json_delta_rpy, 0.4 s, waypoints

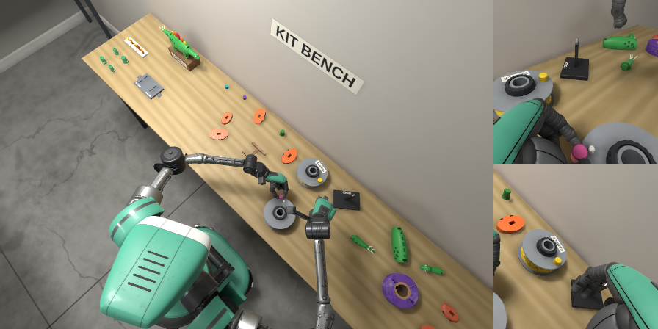R 549 -222 205, 0 0 -100, 98 20 0, 69, tips 15 4 124, 24 89 125, 6 89 125, -10 40 66, -21 39 59. L 540 -73 74, -31 -53 -79, -87 49 1, 6, tips 16 -33 124, 15 -63 126, 7 -45 63, -10 -43 56, -22 -41 51. Base. Camera 235 -178 1228, 25 26 -93, 70 -72 -1

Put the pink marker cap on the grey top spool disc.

{"right": {"position": {"x": -0.2, "y": 0.4, "z": 0.3}, "thumb": {"thumb_x": 0.2, "thumb_y": 0.2, "thumb_z": 0.0}, "index": {"index_x": 0.0, "index_y": 0.2, "index_z": 0.0}, "middle": {"middle_x": 0.0, "middle_y": 0.2, "middle_z": 0.0}, "ring": {"ring_x": 0.0, "ring_y": 0.0, "ring_z": 0.1}, "little": {"little_x": 0.2, "little_y": 0.1, "little_z": -0.3}}, "left": {"position": {"x": -0.4, "y": -2.6, "z": 0.0}, "rotation": {"roll": -0.1, "pitch": -0.2, "yaw": 0.1}, "grip": 0.00, "thumb": {"thumb_x": 0.0, "thumb_y": -5.0, "thumb_z": -2.0}, "index": {"index_x": 1.0, "index_y": 6.0, "index_z": -2.0}, "middle": {"middle_x": 0.0, "middle_y": 0.0, "middle_z": 1.0}, "ring": {"ring_x": 0.1, "ring_y": 0.0, "ring_z": 0.4}, "little": {"little_x": 0.8, "little_y": 0.0, "little_z": 0.1}}, "base": {"forward": 0.0, "left": -0.1, "turn_left": 0.0}}
